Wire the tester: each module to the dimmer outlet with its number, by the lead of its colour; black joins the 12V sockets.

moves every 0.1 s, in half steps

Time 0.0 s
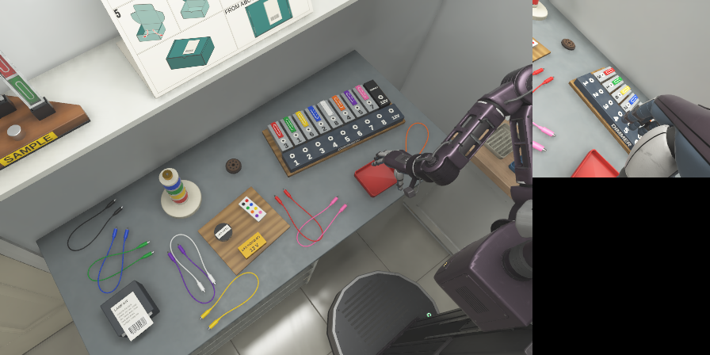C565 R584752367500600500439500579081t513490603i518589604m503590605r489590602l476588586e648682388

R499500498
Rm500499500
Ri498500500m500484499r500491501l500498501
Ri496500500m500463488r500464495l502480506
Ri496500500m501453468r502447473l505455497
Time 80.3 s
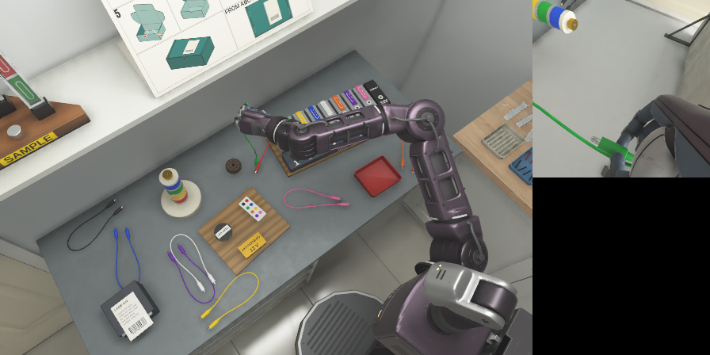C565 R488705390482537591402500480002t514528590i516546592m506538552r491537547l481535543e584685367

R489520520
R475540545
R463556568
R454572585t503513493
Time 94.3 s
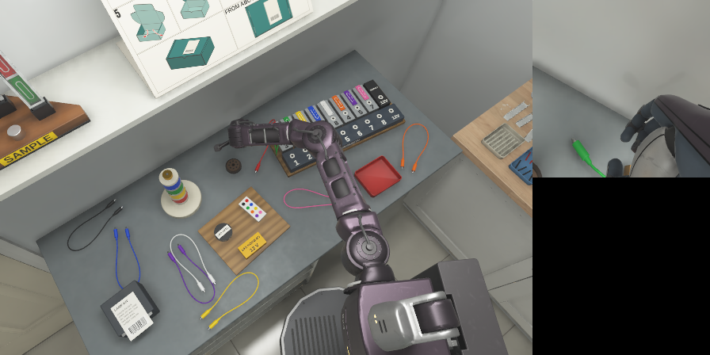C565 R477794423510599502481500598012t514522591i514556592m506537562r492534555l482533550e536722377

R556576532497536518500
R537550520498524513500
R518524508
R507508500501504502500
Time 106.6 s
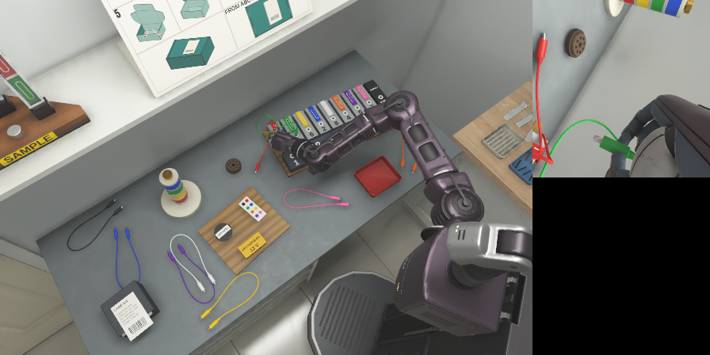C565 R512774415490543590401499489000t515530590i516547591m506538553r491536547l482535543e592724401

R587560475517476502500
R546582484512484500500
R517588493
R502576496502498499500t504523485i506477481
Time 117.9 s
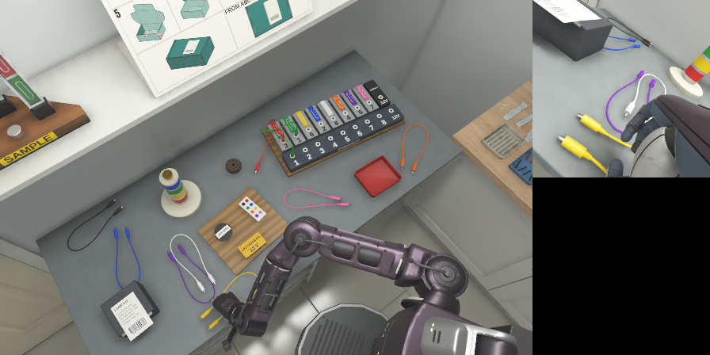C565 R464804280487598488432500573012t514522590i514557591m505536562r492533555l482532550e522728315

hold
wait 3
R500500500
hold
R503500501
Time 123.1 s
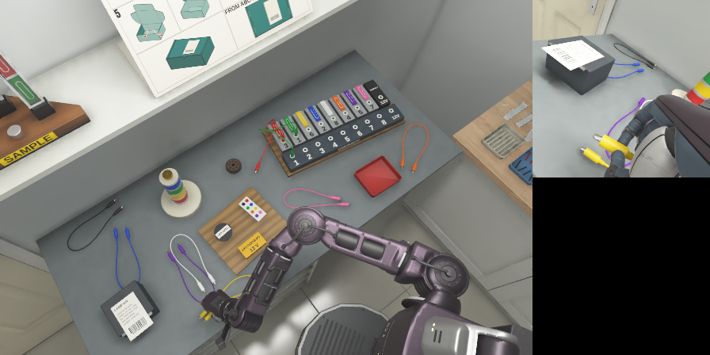C565 R459785278485597484425499566000t515530590i515548592m505538553r491536547l481535543e524721321

R513360546520484483500e520368518
R517362557520482483500e532362516
R520370567522482482500e543384521
R523376575525482483500e551390519
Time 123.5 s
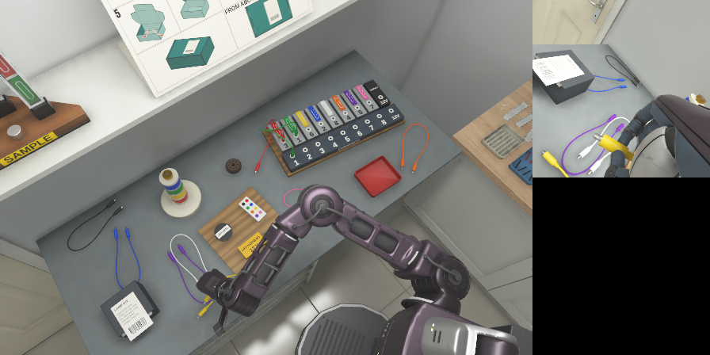C565 R462763287495600494419499558000t515530590i515548592m505538553r491536547l481535543e529697325

R525384583525482483500e556394513
R526392589526482485500e562406515
R530398598526482485500e565430527
R531406605527480487500e563454537
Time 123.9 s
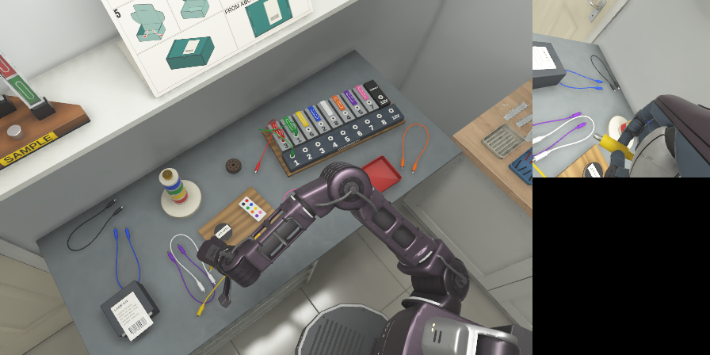C565 R467742304505599510412499548000t515530590i515548592m505538553r491536547l481535543e540680328

R532416611527480487500e561468541
R534424617530480487500e562478543
R536432618530480487500e562484543
R537438619531480489500e564488542
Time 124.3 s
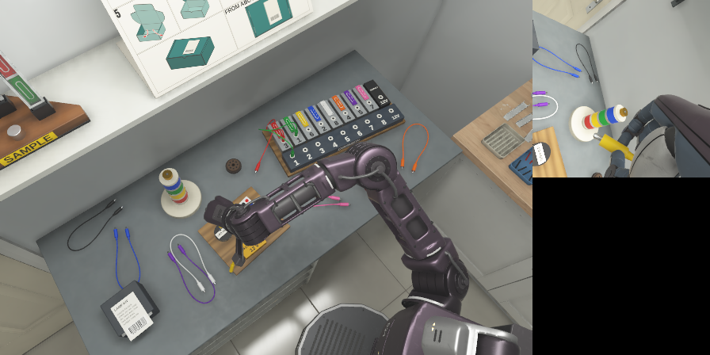C565 R474725329511595530406500535000t515530590i515548592m505538553r491536547l481535543e552675337

R539444623532480491500e564494542
R539450626532480491500e564502542
R540458627534478491500
R542464631535478493500
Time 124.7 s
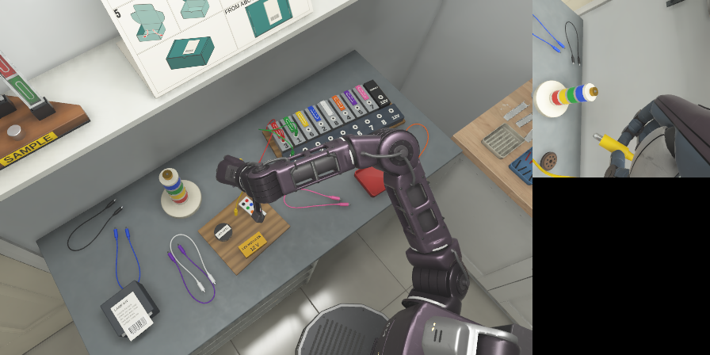C565 R481715354511586550402500522000t515530590i515548592m505538553r491536547l481535543e564675344

R542470631538476494500
R542476631541474495500
R542482628544472495500e567550551
R541488622548470500500e571566554
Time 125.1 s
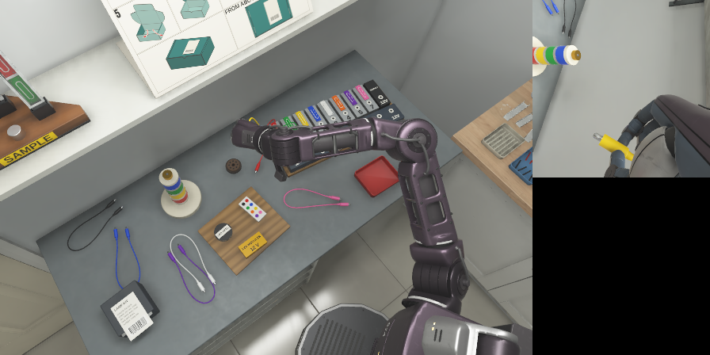C565 R489710380503570571400500505000t515530590i515548592m505538553r491536547l481535543e577681353

R537496608549468501500e572572548
R533502588550468503500
R523504559544474504500
R514502531533480504500
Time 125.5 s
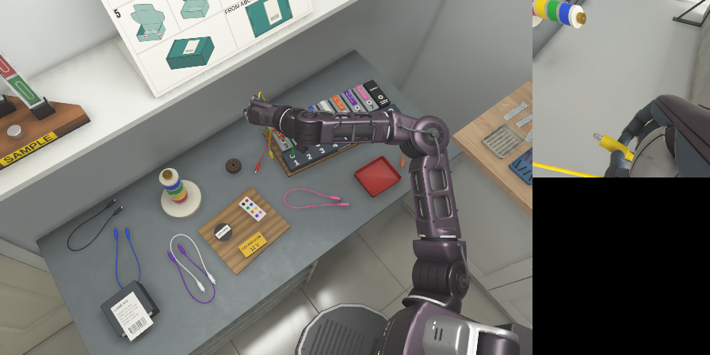C565 R494709399487545588401500485000t515530590i515548592m505538553r491536547l481535543e589693361

R505502513520488502500
hold
hold
hold
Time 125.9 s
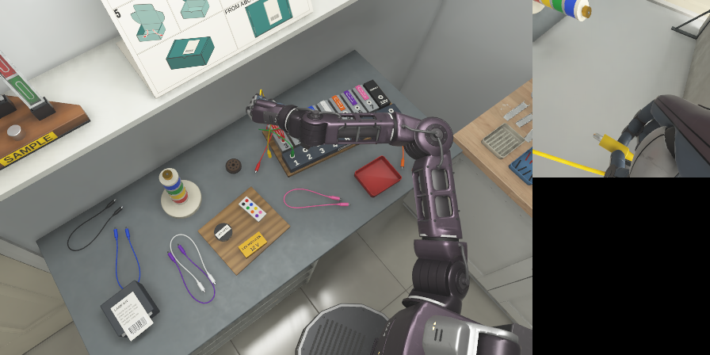C565 R495709401482537591402500480000t515530590i515548592m505538553r491536547l481535543e591695362

hold
hold
R502498496
R501498495
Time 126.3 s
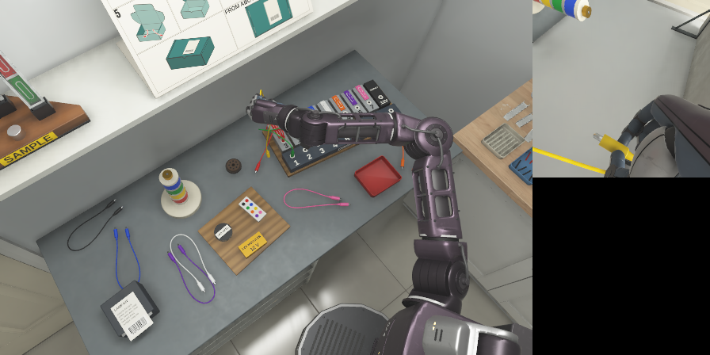C565 R495709401482538591402500480000t515530590i515548592m505538553r491536547l481535543e592695362

hold
hold
hold
hold
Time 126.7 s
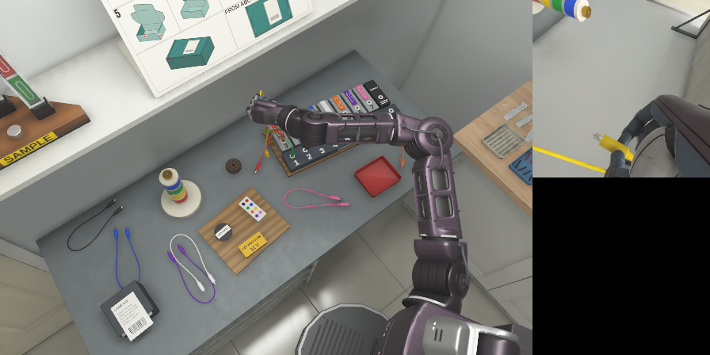C565 R495709400482538591402500480000t515530590i515548592m505538553r491536547l481535543e592695362

hold
hold
hold
hold
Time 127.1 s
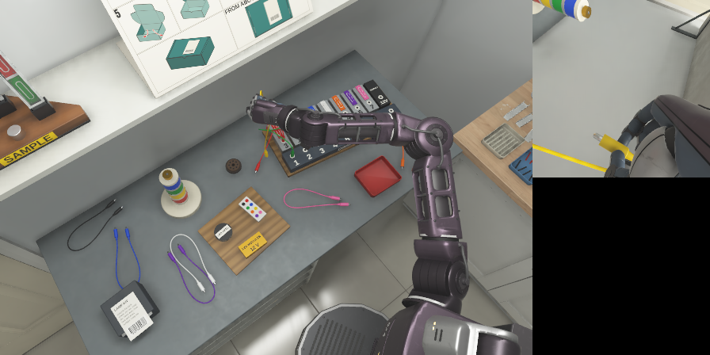C565 R495709400482538591402500480000t515530590i515548592m505538553r491536547l481535543e592695362

hold
hold
hold
hold
hold
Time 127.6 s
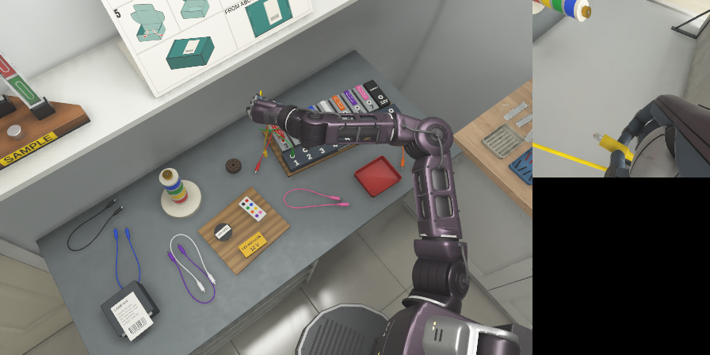C565 R495709400482538591402500480000t515530590i515548592m505538553r491536547l481535543e592695362

hold
hold
R499500498
R491508505
R481518516
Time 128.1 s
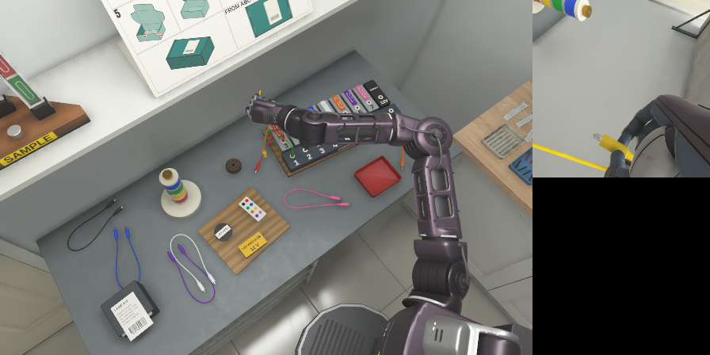C565 R494710401482538591402500480000t515530590i515548592m505538553r491536547l481535543e591695362

R462540534
R444558551
R435574563
R437578567
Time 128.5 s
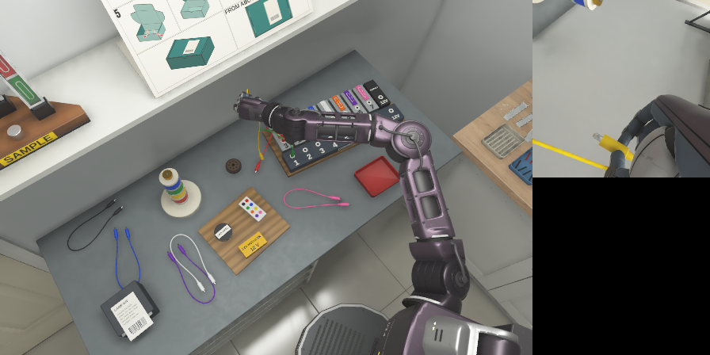C565 R484721412482538591402500480000t515530590i515548592m505538553r491536547l481535543e581698361

R468578560
R504578551
R553578543
R587580537
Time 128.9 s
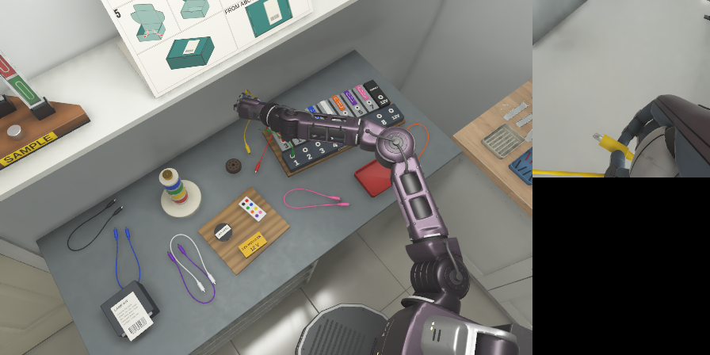C565 R484734421482538591402500480000t515530590i515548592m505538553r491536547l481535543e576706362

R607582537
R612584537
R611584539
R612588541
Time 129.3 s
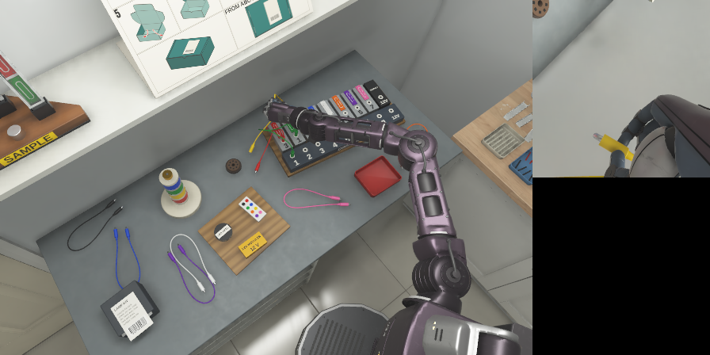C565 R507752429482537591402500480000t515530590i515548592m505538553r491536547l481535543e593716365

R611588539
R608584539
R590572531
R565556524
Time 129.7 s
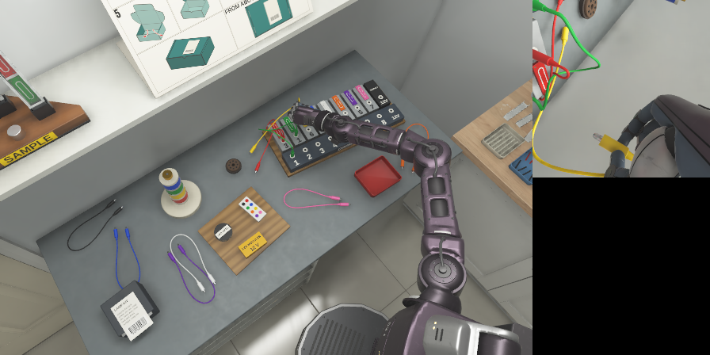C565 R526767436481538591402500480000t515530590i515548592m505538553r491536547l481535543e605725364

R546546515
R540544514
R535552512
R528564512
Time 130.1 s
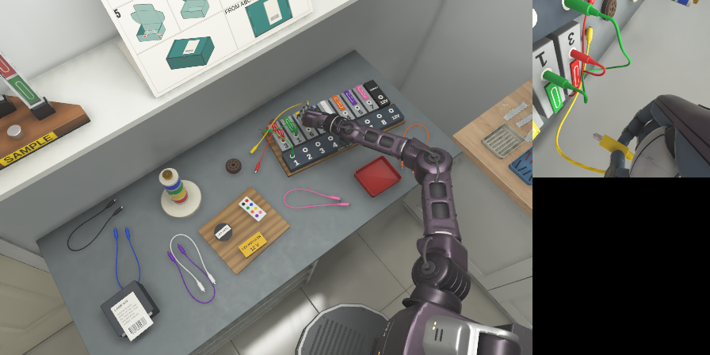C565 R533776439481538591402500480000t515530590i515548592m505538553r491536547l481535543e609733362

R523572507
R516574504
R510570501
R502552499
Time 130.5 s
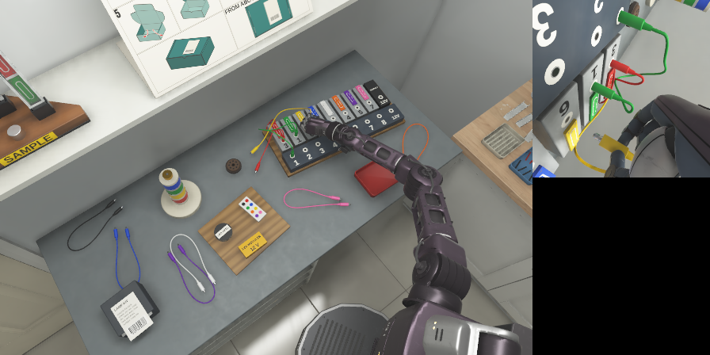C565 R536790441482538591402500480000t515530590i515548592m505538553r491536547l481535543e607749358

R501534497
hold
R501504497
hold
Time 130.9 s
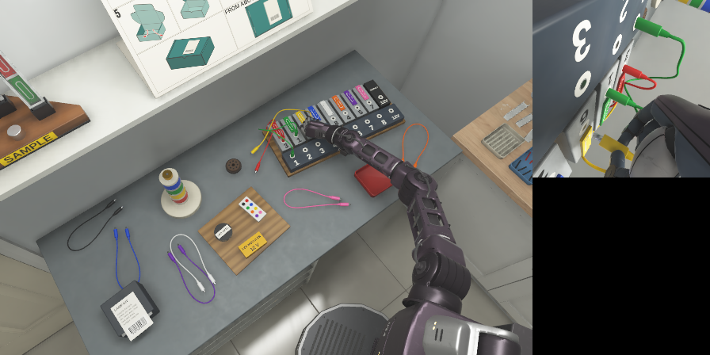C565 R536794441482538591402500480000t515530590i515548592m505538553r491536547l481535543e604754356

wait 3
R499496498
R496496498
hold
R498496497
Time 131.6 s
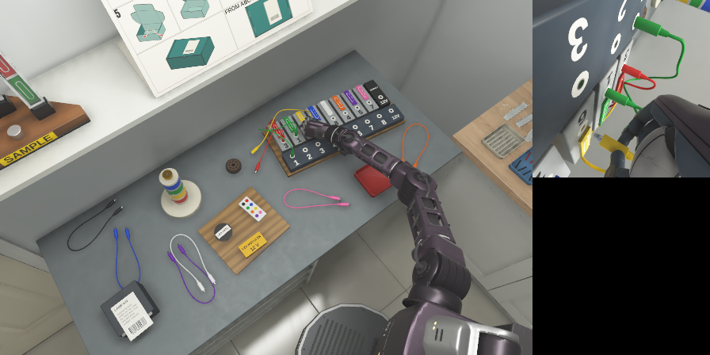C565 R535794441482538591402500480000t515530590i515548592m505538553r491536547l481535543e604754356

R501496497
hold
hold
R500504496
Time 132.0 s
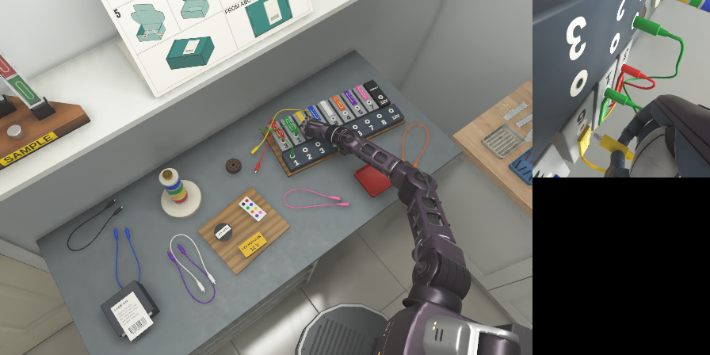C565 R535793441482537591402500480000t515530590i515548592m505538553r491536547l481535543e604754356

R500512496
R501516495e488524488
R501514495e488524488
R500510496e489518493
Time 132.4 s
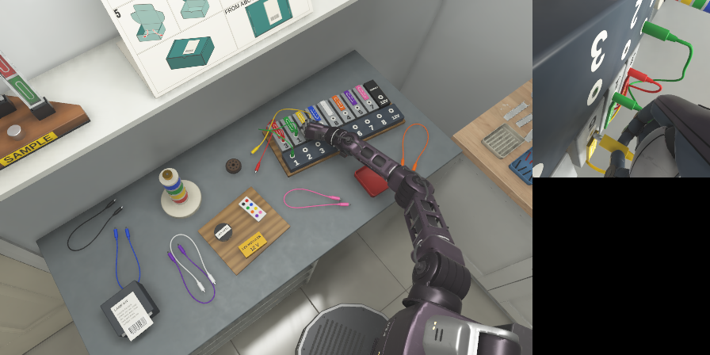C565 R536796440482538591402500480000t515530590i515548592m505538553r491536547l481535543e603757354

R496506498e488510495
R497504499e489508497
R499504498e492506498
R501504497
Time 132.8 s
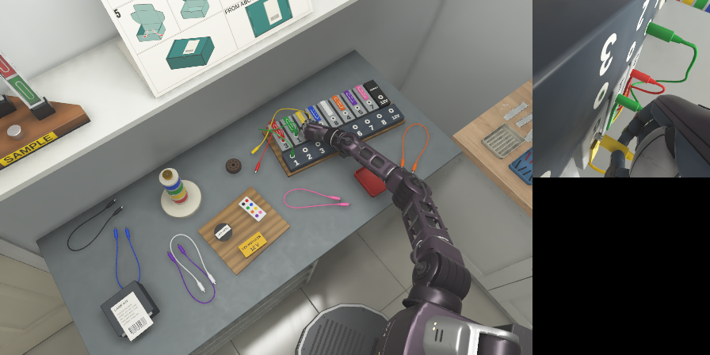C565 R535797441482537591402500480000t515530590i515548592m505538553r491536547l481535543e601759354

hold
hold
R501504495
R503508494
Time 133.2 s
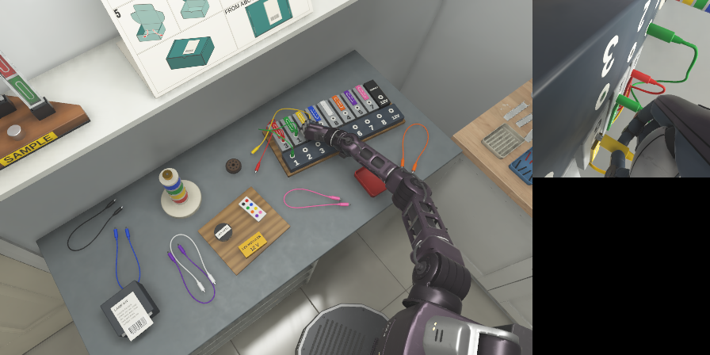C565 R536797440482537591402500480000t515530590i515548592m505538553r491536547l481535543e601759353

R503514494
R504516495t503523484i506477480
R505518497
R506522499
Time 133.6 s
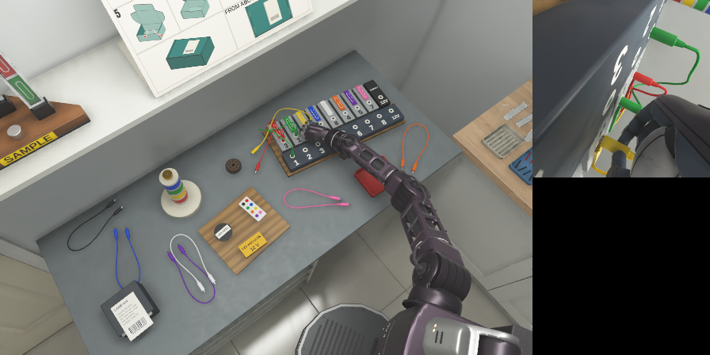C565 R536799440481537591402499480000t514531590i515548592m505538553r491536547l481535543e601760353

R507524500
R507522500
hold
hold
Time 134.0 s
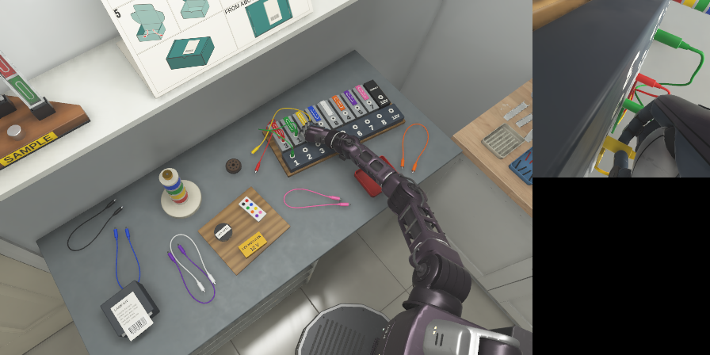C565 R536800440481537591402499480000t512532589i515549592m505538553r491536547l481535543e599762352

R505512501
R503506501t505517489i505480487
R502502499t502506497i502492497
R502498499t500499500i500501500
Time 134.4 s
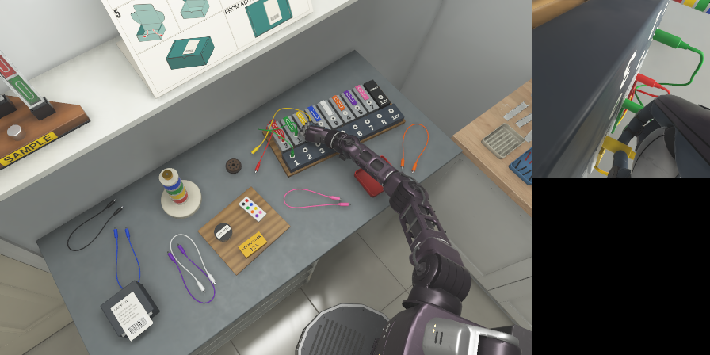C565 R536800440481538591402499480000t513531590i515550593m505538553r491536547l481535543e600761352

R502496499t499497500i499503500
R500492500t499495500i499504499
R499486498t500491502i499506499m500499504r500498502l500499503
R496478498t501493501m500498506r500498505
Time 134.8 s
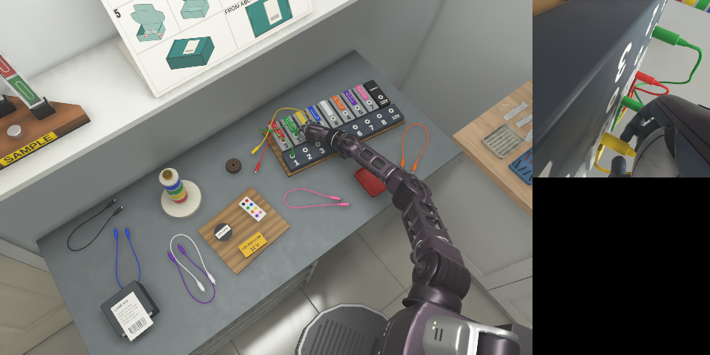C565 R536798440482538591402500480010t512524590i514556592m505537555r491535548l481534544e602760353

R498472497i500502500m500499506r500500504l501498505
R498470497t502499500m500500505r500500503l501500503
R500478496t501500500i500499500m500500504l500500502
Rr500500502l500500501
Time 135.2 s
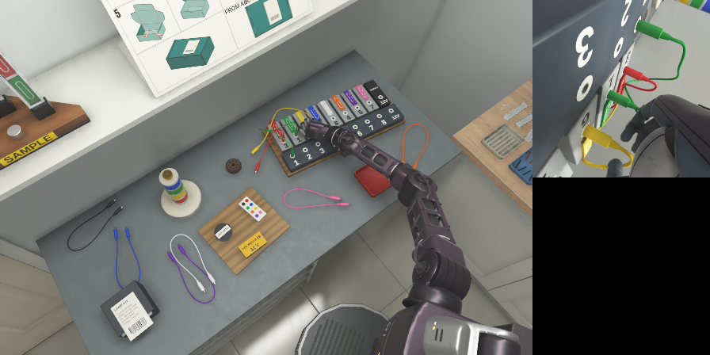C565 R536794440482537591402500480012t514522591i514557592m505536562r491534552l482534548e605756355

Rl500500501
R499498498r500500502l501500501
Rl501500501
hold
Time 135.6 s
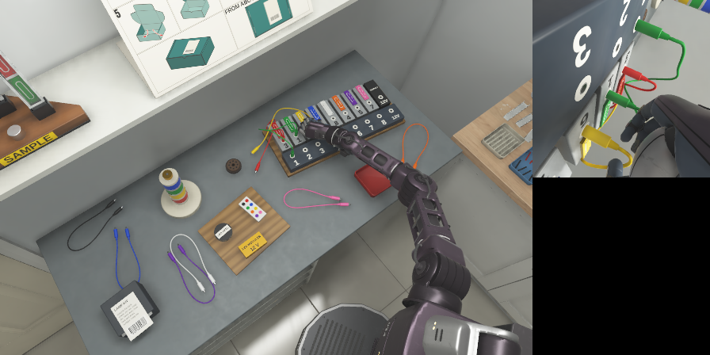C565 R536794440482538591402500480012t514522591i514557592m505536562r491534554l482533549e605755355

R501492490r500500501l500500501
R505480476
R508464465r500499501
R508446458
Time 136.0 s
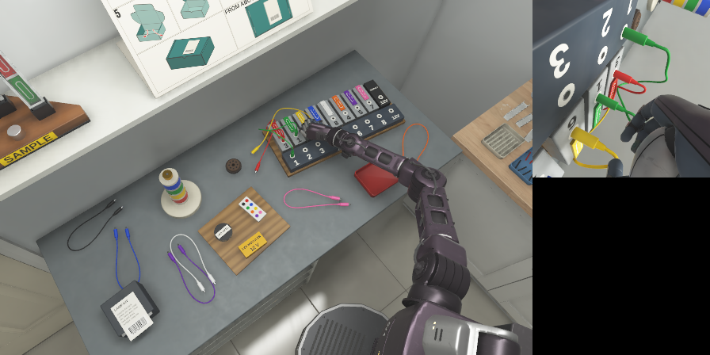C565 R537790436482537591402500480012t514522591i514557592m505536562r491534555l482533550e610751357

R505438465
R501442478
R494438490
R488426495497500499500
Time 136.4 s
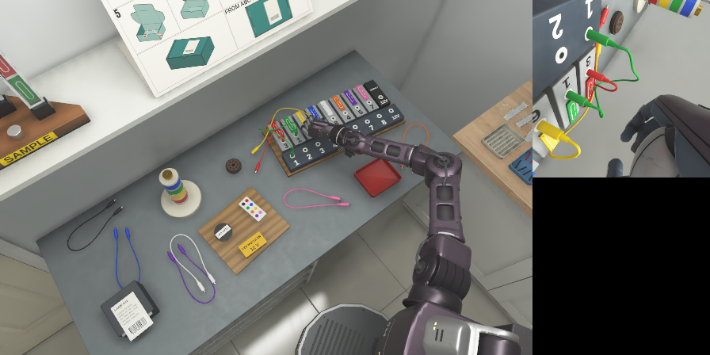C565 R537781433482538591402500480012t514522591i514557592m505536562r491533556l482533550e616736360

R486414496495502499500
R487426494487506498500
R488448491483510498500
R486466487477512497500
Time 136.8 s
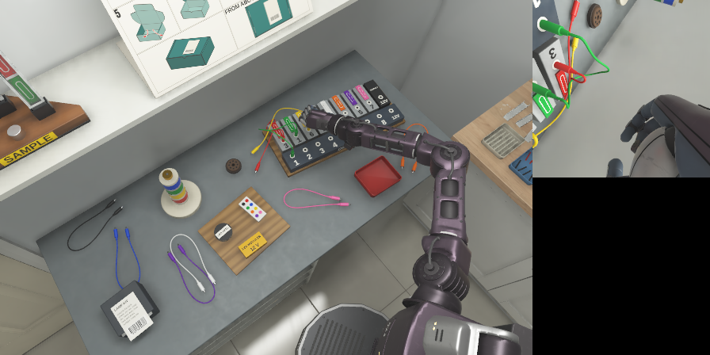C565 R535767432486545588401500485012t514522591i514557592m505536562r491533556l482533550e616724362

R486474485473514497500
R491478477461518497500
R498482469450524497500
R502488464443528498500
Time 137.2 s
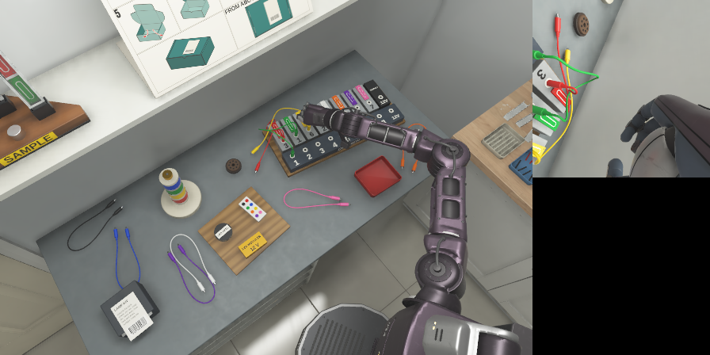C565 R534764428498566575400499498012t514522591i514557592m505536562r491533556l482533550e614722362

R499492463440528500500
R497498467442528504500
R493502472447526505500
R494504478461520504500
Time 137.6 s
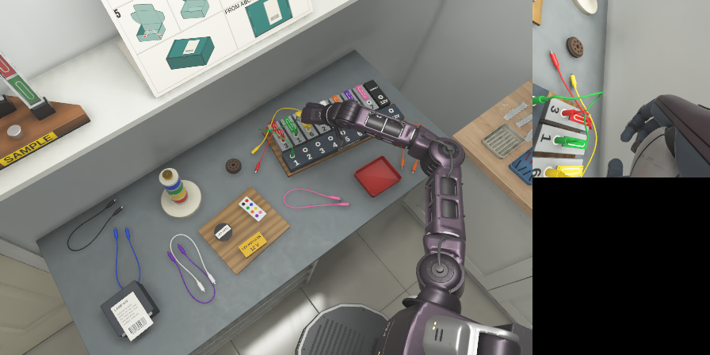C565 R534764421507588546401500516012t514522591i514557592m505536562r491533556l482533550e611722363

R496504486474514503500
R499502491487508501500
R500500496
hold
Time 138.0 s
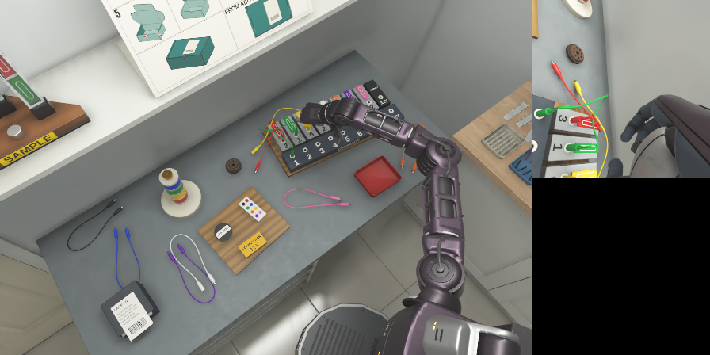C565 R533765420508592538402500520012t514522591i514557592m505536562r491533556l482533550e609723364

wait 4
R501502497
hold
hold
hold
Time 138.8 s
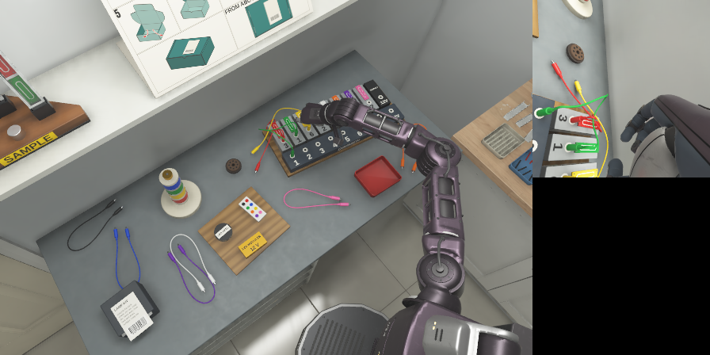C565 R534765420508592538402500520012t514522591i514557592m505536562r491533556l482533550e609723364

B500499502
B502492511
B505479527
B509466545
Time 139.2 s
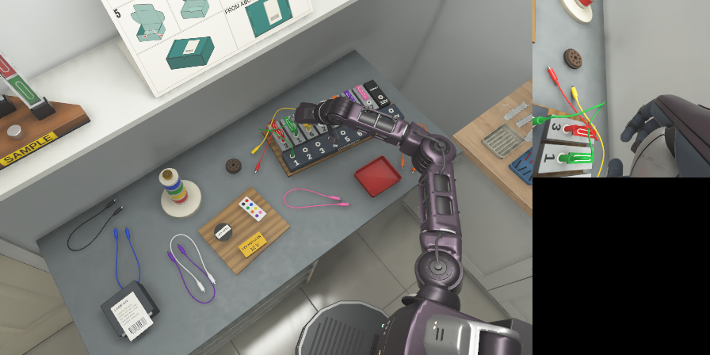C565 R526764420506592539401500515012t514522591i514557592m505536562r491533556l482533550e605723367

R499506510498500501500 B512457558
B514455562
B513456559
B511464549
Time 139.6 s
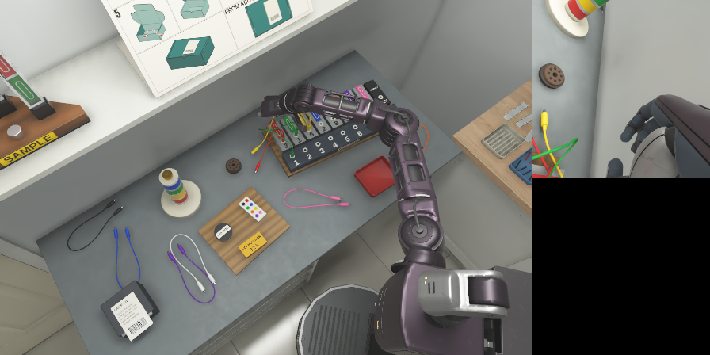C565 R499766428499592538400500499012t514522591i514557592m505536562r491533556l482533550e587723386

B507475535
hold
hold
hold
